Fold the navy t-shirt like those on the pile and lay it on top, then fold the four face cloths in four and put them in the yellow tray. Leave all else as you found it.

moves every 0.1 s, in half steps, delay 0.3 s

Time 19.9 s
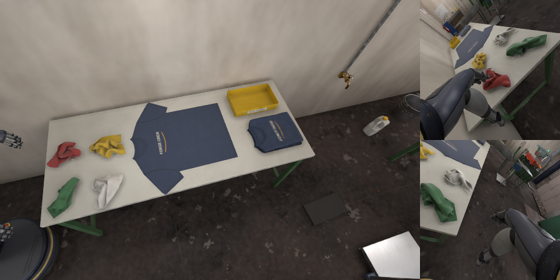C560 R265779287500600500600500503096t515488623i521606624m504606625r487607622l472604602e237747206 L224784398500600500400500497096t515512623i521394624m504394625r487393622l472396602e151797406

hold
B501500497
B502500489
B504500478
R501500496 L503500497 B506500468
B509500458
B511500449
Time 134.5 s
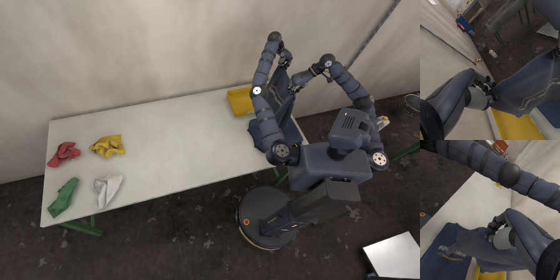C560 R628727464501600500402501481000t516544622i520560626m504558625r487555622l473555610e713715441 L619727515500600500402500481002t520460624i531443626m505443626r488449622l472449610e571712447

R497500492 L497500492
R493500485 L491500484
R488498474500498500500 L485500473500498500500
R484498468 L479498466
R482500463500498500500 L474498462500498500500
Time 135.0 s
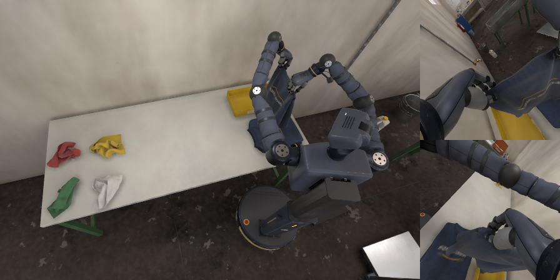C560 R628727464501600500402501481000t516544622i520560626m504558625r487555622l473555610e713715441 L618727514500600500402500481002t520460624i531443626m505443626r488449622l472449610e570712447

R480500462500498500500 L474500460
R480500462500498500500 L476502461498498499500
R480500462500496500500 L476500463498496499500
R479502464 L474500462
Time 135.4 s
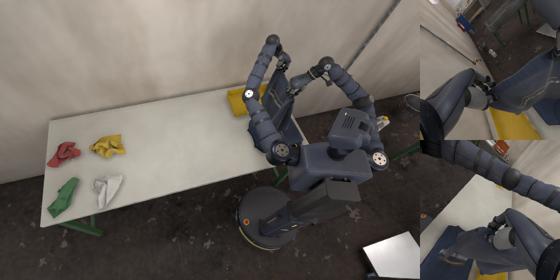C560 R625727458501600500402501480000t516544622i520560626m504558625r487555622l473555610e712716441 L614727507500600500402500480002t520460624i531443626m505443626r488449622l472449610e560716444

R479502466499498502500 L474500462500498500500
R480502467 L475502465
R480502469500498500500e490492498 L475502469500498500500e461504474
R479502471500496500500 L475502471498498499500
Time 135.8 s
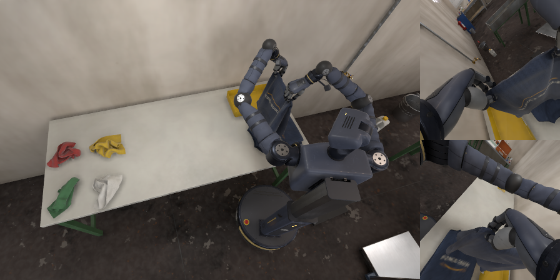C560 R620727450501600500402501478000t516544622i520560626m504558625r487555622l473555610e710716441 L609727499500600500402500478003t520460624i531443626m505443626r488449622l472449610e550720439

R478502473 L475502469498498499500
R476504472 L475504471500498500500
R478504474500498500500 L474504473500498500500
R477504476500496500500 L473502475
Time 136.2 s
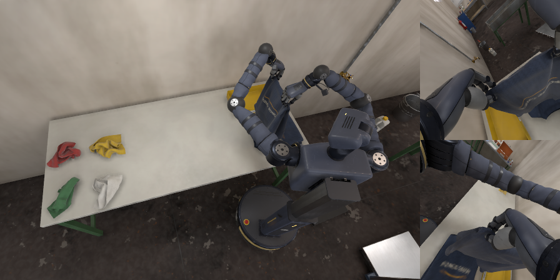C560 R616728443500600500403501476000t516544622i520560626m504558625r487555622l473555610e708715441 L603728492500600500403500477003t520460624i531443626m505443626r488449622l472449610e542721434

R477506476 L474502477500498500500
R478506479500498500500e486484497 L474504477500496500500
R477504481e494470493 L474506479
R475504482499498502500e492468493 L475506482498498499500
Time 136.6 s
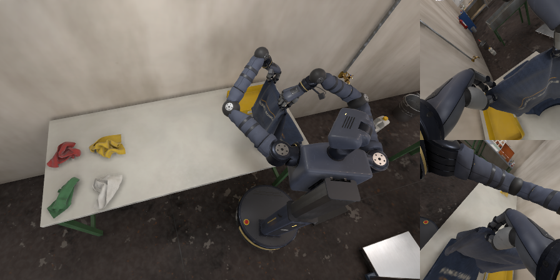C560 R610729437501600500403501474000t516544622i520560626m504558625r487555622l473555610e704714441 L597729486500600500403500475003t520460624i531443626m505443626r488449622l472449610e535723429

R474506484e490470492 L474506484
R475512486500498500500e488470491 L473510486500498500500
R475516486e488472491 L473514486
R475522486e488476491 L473522486
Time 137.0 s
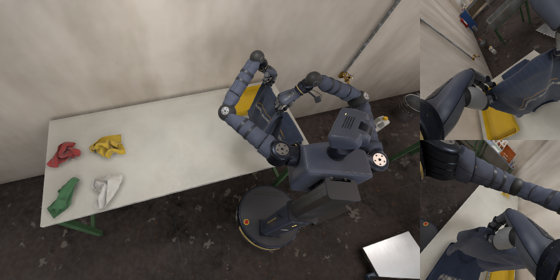C560 R605730433500600500404500473000t516544622i520560626m504558625r487555622l473555610e701709440 L591730481500600500404500473003t520460624i531443626m505443626r488449622l472449610e530725424

R477526487e486480492 L475528486
R479528488e488482493 L478528490
R480528490e488480491 L480526490
R483522494e490482492 L486522492
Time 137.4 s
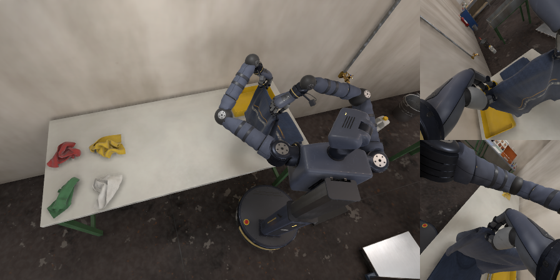C560 R599734430501600500404500472000t516544622i520560626m504558625r487555622l473555610e699703438 L585734478500600500404500472003t520460624i531443626m505443626r488449622l472449610e525727418

R489514496e491488495 L491514496
R496506499 L494506498
R500502500
hold
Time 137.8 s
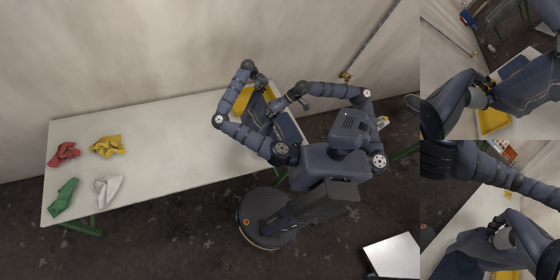C560 R595740428501600500404501472000t516544622i520560626m504558625r487555622l473555610e696699436 L581740476500600500404500472003t520460624i531443626m505443626r488449622l472449610e522729413

hold
hold
hold
hold
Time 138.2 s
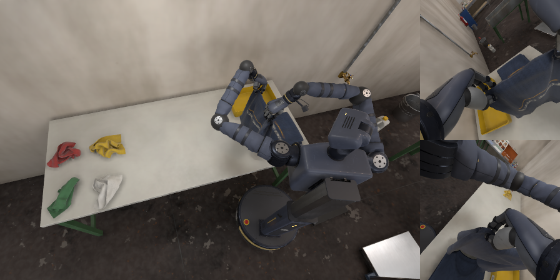C560 R594741428500600500404500472000t516544622i520560626m504558625r487555622l473555610e695699436 L580741476500600500404500472003t520460624i531443626m505443626r488449622l472449610e521730413

hold
hold
hold
hold
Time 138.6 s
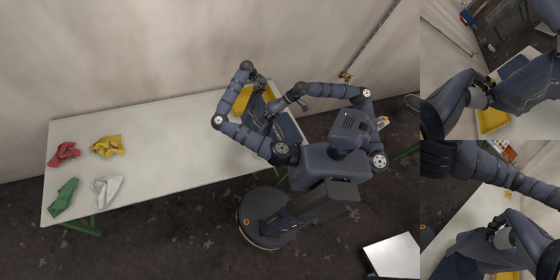C560 R594741428500600500404500472000t516544622i520560626m504558625r487555622l473555610e695699436 L580741476500600500404500472003t520460624i531443626m505443626r488449622l472449610e521729413

hold
hold
hold
hold
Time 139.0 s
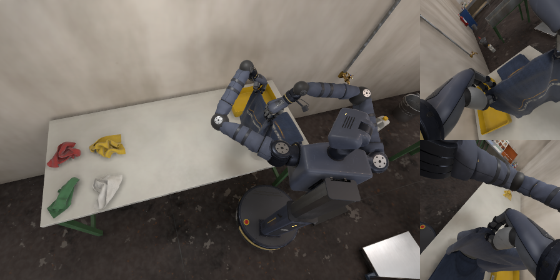C560 R594741428500600500404500472000t516544622i520560626m504558625r487555622l473555610e695699436 L580741476500600500404500472003t520460624i531443626m505443626r488449622l472449610e521729413

hold
hold
hold
hold
